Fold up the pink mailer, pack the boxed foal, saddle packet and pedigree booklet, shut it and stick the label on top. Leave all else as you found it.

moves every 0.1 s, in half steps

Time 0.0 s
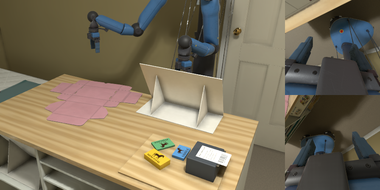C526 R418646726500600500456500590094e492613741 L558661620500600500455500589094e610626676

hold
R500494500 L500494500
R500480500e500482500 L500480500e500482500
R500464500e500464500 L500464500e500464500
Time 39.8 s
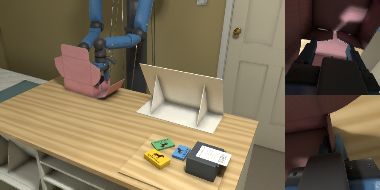C526 R385677657463582457416490553017e418612759 L440667630499600499553501585074e496609688

R499506496504502504493
hold
hold
hold
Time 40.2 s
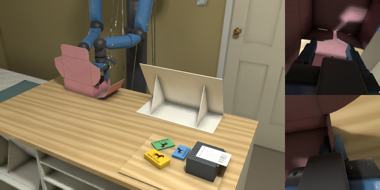C526 R385677657463582457416490553016e418612759 L440667630499600499553502585074e496609688

hold
hold
hold
R502508496504502504508
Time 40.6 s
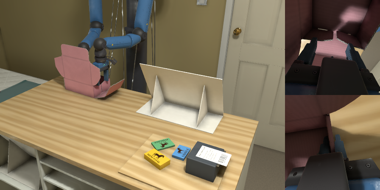C526 R385677657463582457416490553016e418612759 L440667630499600499553502585074e496609688

R502516496
R502526496
R502534496503502503508
R500538497
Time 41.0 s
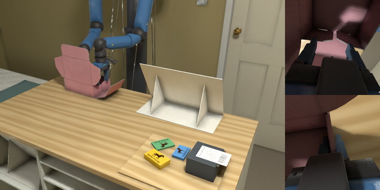C526 R385679657462582457416489553019e418612758 L440667630499600499553502585074e496609688

R500536497504502502508
R500536497
hold
R499532496501502504511
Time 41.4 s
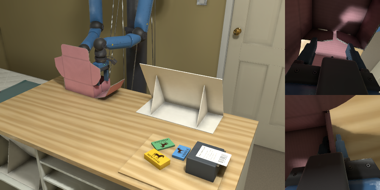C526 R385680657463583458416489553026e418612757 L440667630499600499553502585074e496609688

R499530496
hold
R496514496
R496504496
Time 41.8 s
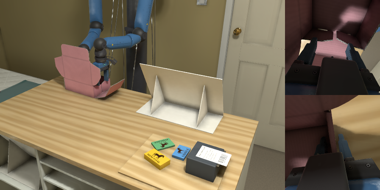C526 R386680657464584459415489552030e418612757 L440667630499600499553502585074e496609688

R496504496
hold
hold
hold
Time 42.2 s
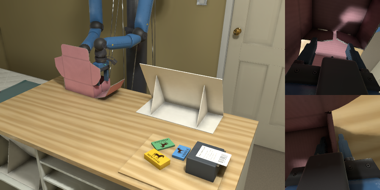C526 R386680656462582458416488553030e418612757 L440667630499600499553502585073e496609688

R497498500
R497490500
R497492500
hold
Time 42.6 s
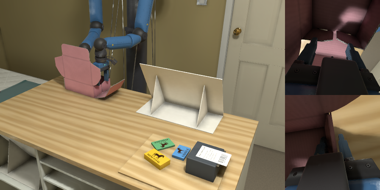C526 R386678656461582458416488553031e418612758 L440667630499600499553501585073e496609688

hold
hold
R497502497500500500480
hold
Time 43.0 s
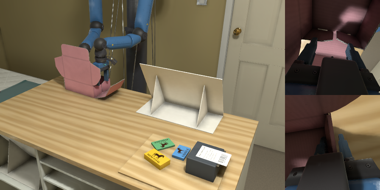C526 R385678657461582458416488554029e418612758 L440667630499600499553502585073e496609688

hold
hold
hold
hold
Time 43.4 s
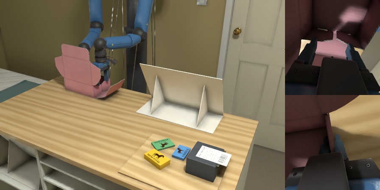C526 R385678657463582457416490553016e418612759 L440667630499600499553501585073e496609688

R500512497
R500522497503502503508
R500528497
R500538497
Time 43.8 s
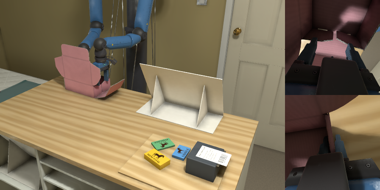C526 R385679657463582456416491553017e418612758 L440667630499600499553502585073e496609688

R500540497
R500536497504502504508
R499536496
R500532494
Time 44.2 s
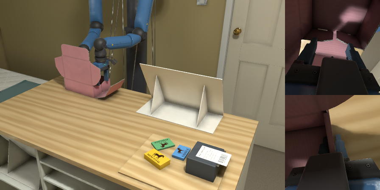C526 R385681657464584459416490553018e418612757 L440667630499600499553502585074e496609688

hold
R499530493498502507512
hold
R498526494
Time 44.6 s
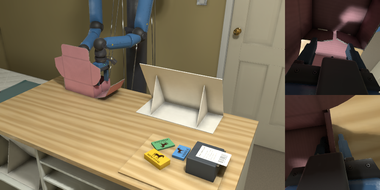C526 R385681657465584459415490552030e418612756 L440667630499600499553502585073e496609688

R498514494
R498502494
R498500494
R498502494
